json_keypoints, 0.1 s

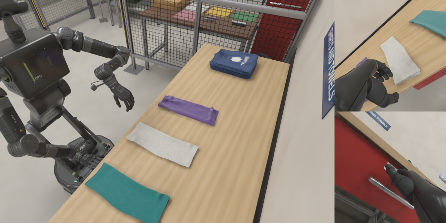R 436 -128 672, 79 0 -62, 62 0 79, 0, tips 65 95 80, 24 80 105, 5 84 111, -13 79 106, -32 69 91. L 448 128 962, 0 0 -100, -100 1 0, 42, tips 15 -18 124, 21 -75 125, 4 -76 125, -12 -76 122, -28 -78 109. Base. Camera 1053 -459 1761, -34 61 -72, 88 48 0
{"right": {"points": [341.7, -128.6, 746.2, 430.0, -128.3, 664.3, 442.4, -128.2, 680.1], "thumb": [64.7, 95.4, 79.6], "index": [23.5, 80.4, 105.2], "middle": [4.7, 84.1, 111.1], "ring": [-13.1, 78.5, 105.7], "little": [-31.8, 68.9, 91.4]}, "left": {"points": [448.7, 128.1, 1082.0, 417.4, 127.8, 962.1, 479.5, 127.4, 961.9], "thumb": [14.9, -18.4, 124.2], "index": [20.7, -75.5, 125.3], "middle": [4.0, -75.6, 125.3], "ring": [-12.5, -75.8, 121.7], "little": [-27.7, -77.7, 109.0]}, "base": [0.0, 0.0, 0.000]}

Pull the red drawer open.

{"right": {"points": [350.0, -129.8, 738.0, 438.7, -129.0, 656.6, 450.9, -129.0, 672.4], "thumb": [64.4, 96.0, 79.0], "index": [23.6, 80.3, 105.2], "middle": [4.7, 83.9, 111.1], "ring": [-13.1, 78.4, 105.7], "little": [-31.9, 68.8, 91.3]}, "left": {"points": [448.8, 128.1, 1082.0, 417.4, 127.7, 962.1, 479.4, 127.4, 961.9], "thumb": [14.7, -18.1, 124.0], "index": [20.7, -75.7, 125.4], "ring": [-12.3, -75.1, 122.3], "little": [-27.5, -77.2, 109.0]}}
